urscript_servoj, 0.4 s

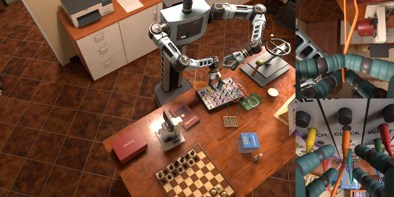R joints 67 -11 -114 79 31 -81 23, 434 112 864, 63 -5 -78, 7 100 -1, 24, tips 19 -20 131, 19 20 131, -19 18 131, -19 -18 131. L joints 85 69 -92 110 -37 56 15, 427 115 1117, -7 -86 -50, 100 -8 0, 0, tips 19 5 109, 19 -6 108, -19 -7 129, -19 6 129. Torso joints 782. Base. Camera 1139 -649 2265, -51 14 -85, 37 93 -6
servoj([1.1692, -0.1937, -1.9834, 1.3775, 0.5471, -1.4185, 0.4036]) # right
rq_move(199) # right
set_thumb([0.019, -0.020, 0.131]) # right
set_index([0.019, 0.020, 0.131]) # right
set_middle([-0.019, 0.018, 0.131]) # right
set_ring([-0.019, -0.018, 0.131]) # right
servoj([1.4860, 1.2083, -1.6014, 1.9278, -0.6454, 0.9726, 0.2677]) # left
rq_move(255) # left
set_thumb([0.019, 0.005, 0.109]) # left
set_index([0.019, -0.006, 0.108]) # left
set_middle([-0.019, -0.007, 0.129]) # left
set_ring([-0.019, 0.006, 0.129]) # left
set_torso([0.782])
set_base([0.000, 0.000, 0.0000])

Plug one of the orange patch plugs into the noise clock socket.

servoj([1.1713, -0.1907, -1.9673, 1.3846, 0.5611, -1.4223, 0.4021]) # right
rq_move(198) # right
set_index([0.019, 0.020, 0.132]) # right
set_middle([-0.019, 0.020, 0.130]) # right
set_ring([-0.019, -0.020, 0.131]) # right
servoj([1.4852, 1.2094, -1.6015, 1.9281, -0.6446, 0.9729, 0.2662]) # left
set_thumb([0.019, -0.008, 0.097]) # left
set_index([0.019, 0.012, 0.089]) # left
set_middle([-0.019, -0.003, 0.128]) # left
set_ring([-0.019, 0.003, 0.128]) # left
set_base([0.000, 0.000, 0.0005])
